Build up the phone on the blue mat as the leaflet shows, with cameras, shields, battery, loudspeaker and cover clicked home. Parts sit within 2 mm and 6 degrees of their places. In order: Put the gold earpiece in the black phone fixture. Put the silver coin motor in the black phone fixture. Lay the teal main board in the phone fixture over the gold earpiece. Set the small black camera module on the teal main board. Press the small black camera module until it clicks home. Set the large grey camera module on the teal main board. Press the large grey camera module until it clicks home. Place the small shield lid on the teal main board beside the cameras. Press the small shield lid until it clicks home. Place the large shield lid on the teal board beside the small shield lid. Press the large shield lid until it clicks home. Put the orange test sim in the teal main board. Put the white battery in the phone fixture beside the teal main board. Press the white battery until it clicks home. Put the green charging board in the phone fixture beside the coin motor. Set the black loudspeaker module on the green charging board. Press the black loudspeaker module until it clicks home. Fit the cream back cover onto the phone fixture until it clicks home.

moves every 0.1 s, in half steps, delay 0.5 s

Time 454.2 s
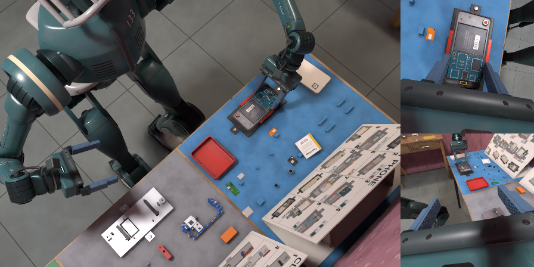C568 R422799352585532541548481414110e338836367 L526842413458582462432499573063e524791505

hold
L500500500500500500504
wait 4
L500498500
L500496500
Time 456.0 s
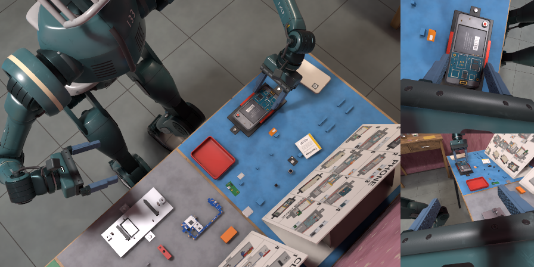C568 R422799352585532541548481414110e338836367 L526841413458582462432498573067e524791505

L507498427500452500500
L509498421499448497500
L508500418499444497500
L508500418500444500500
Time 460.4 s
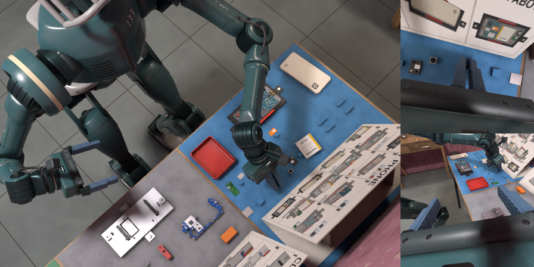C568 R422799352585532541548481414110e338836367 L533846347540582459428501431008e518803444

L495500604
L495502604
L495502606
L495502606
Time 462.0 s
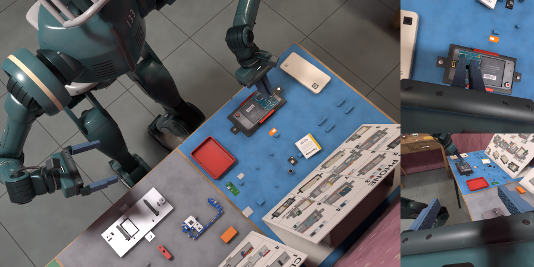C568 R422799352585532541548481414110e338836367 L529839416539582459428500431008e521789513

L500502500
L502504501
L501504503
L499504502
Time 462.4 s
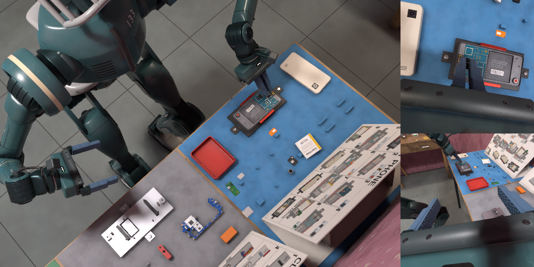C568 R422799352585532541548481414110e338836367 L529841419539583459428500431008e520788515

L500504500
L501504498
L500504500
hold
L500502500
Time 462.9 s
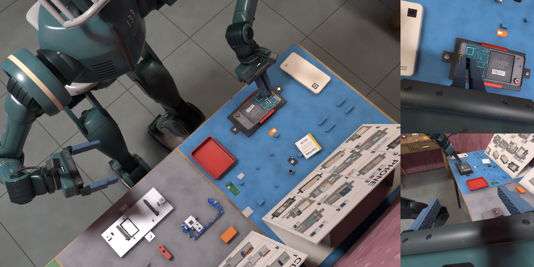C568 R422799352585532541548481414110e338836367 L529842419539583459428500431008e520788515

hold
L500504500
hold
L500500500
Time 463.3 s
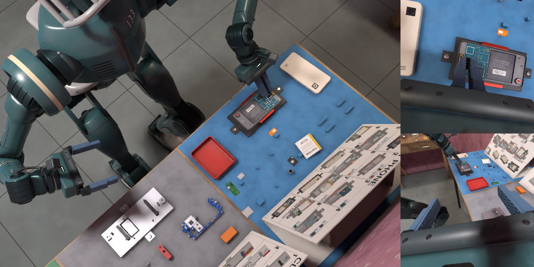C568 R422799352585532541548481414110e338836367 L529842419539583459428500431008e520788515

hold
hold
hold
hold
hold
hold
L502500501
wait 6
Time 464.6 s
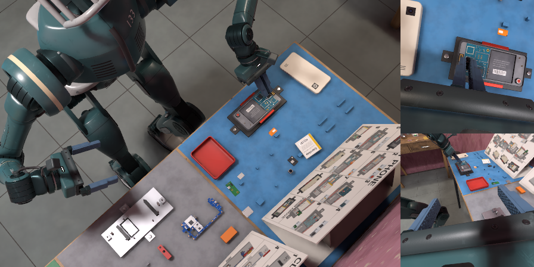C568 R422799352585532541548481414110e338836367 L529843419539583459428500431008e520789515

L500502500
hold
L500504500
hold
L500500500
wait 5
L500500500500500500504
hold
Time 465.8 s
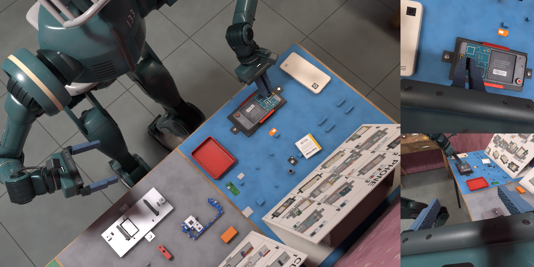C568 R422799352585532541548481414110e338836367 L529843419539583459428500431008e520788515

hold
L500498500
L500494500
L500492500
L500492500
L500494500
hold
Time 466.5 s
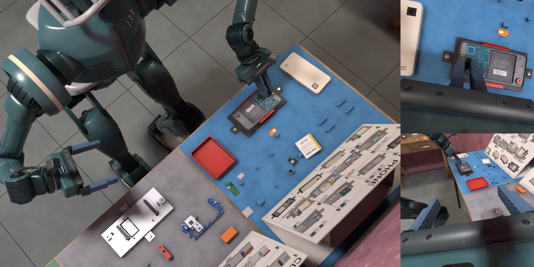C568 R422799352585532541548481414110e338836367 L529842419539583459428500431011e520788515

hold
L500500500500500500488
hold
hold
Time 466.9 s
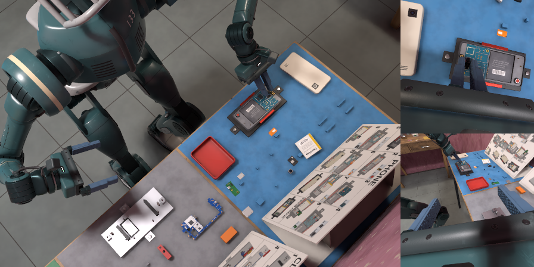C568 R422799352585532541548481414110e338836367 L529841419539583459428500431012e520788516

hold
hold
L500502500
L503506499
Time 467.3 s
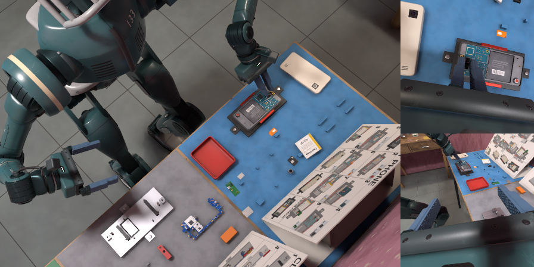C568 R422799352585532541548481414110e338836367 L529841419539583459428500431010e520788516

L503508499
L500510500
L500510500
L500514500
L499518502
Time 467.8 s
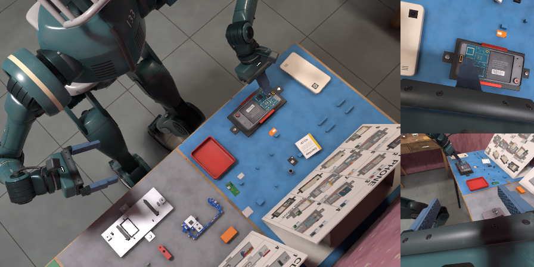C568 R422799352585532541548481414110e338836367 L529841419539583459428500431000e520788516

L497520501
L500520500
hold
L500516500
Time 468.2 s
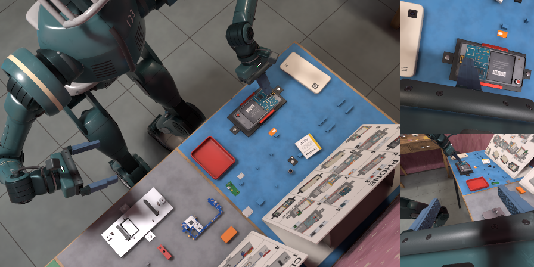C568 R422799352585532541548481414110e338836367 L530842419540582459428500431000e520788516

L499508502
L497502501
L498494499
L500488500
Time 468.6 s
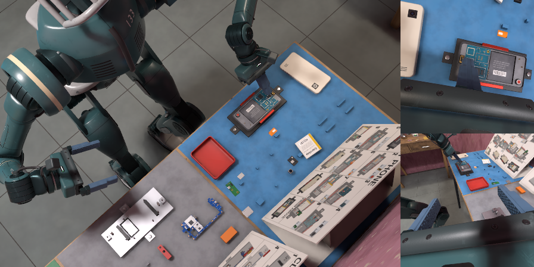C568 R422799352585532541548481414110e338836367 L530842419540582458428500431000e519788516

L500486500
L500492500
hold
hold
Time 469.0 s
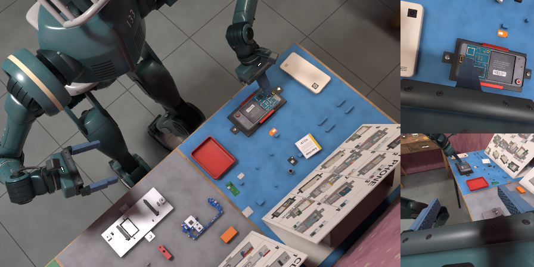C568 R422800352585532541548482414110e338836367 L530842419540582459428500431000e520788516

L501498498500500500528
L504494489
L507490473
L512492443
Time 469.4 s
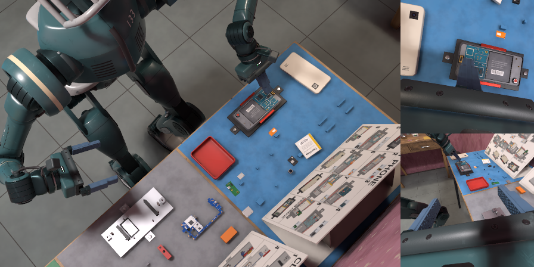C568 R422799352585532541548481414110e338836367 L529840419539583459428500431000e520788516

L519496418
L523498404
L524500401e522528400
L522500400
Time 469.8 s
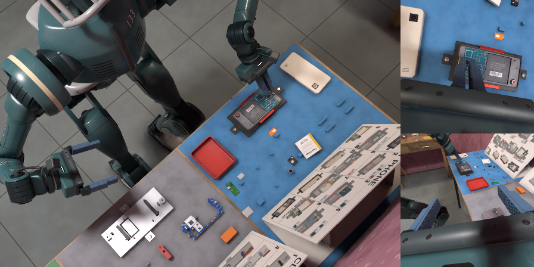C568 R422799352585532541548481414110e338836367 L530839418539583459428500431012e520788515

L522500400
L524502403498500499500
L524502403
L524502401
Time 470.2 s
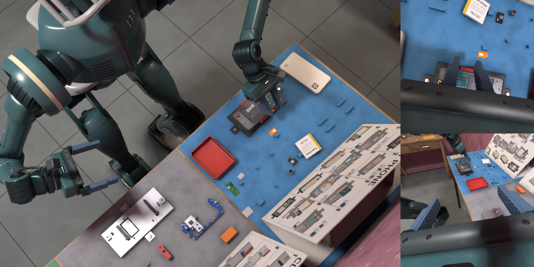C568 R422799352585532541548481414110e338836367 L533838403539583459428500431028e525796499

L522502402
L519504416
L515508435
L510514463
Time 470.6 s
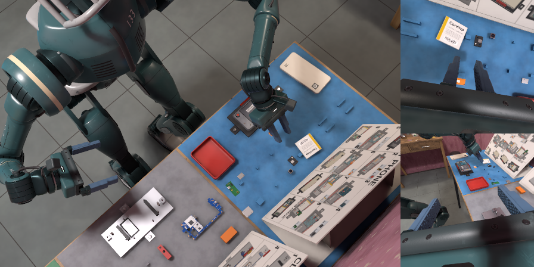C568 R422799352585532541548481414110e338836367 L538839382539583459428500431028e527800478

L505520485
hold
hold
hold
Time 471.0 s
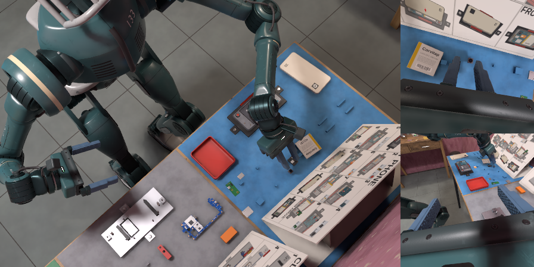C568 R422799352585532541548481414110e338836367 L543839360539583459428500431028e525800459

L502504501500500500490
L500508500
L500510500
L500510500
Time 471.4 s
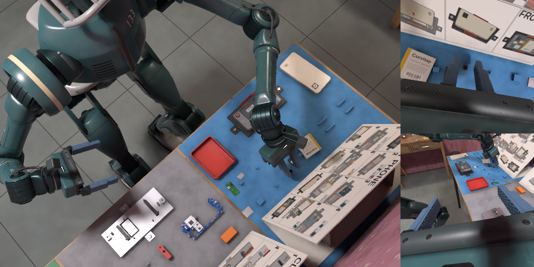C568 R422799352585532541548481414110e338836367 L544842357539582459428500431028e523801454

L500510500
L500510500
L500508500
L500506500
L500506500
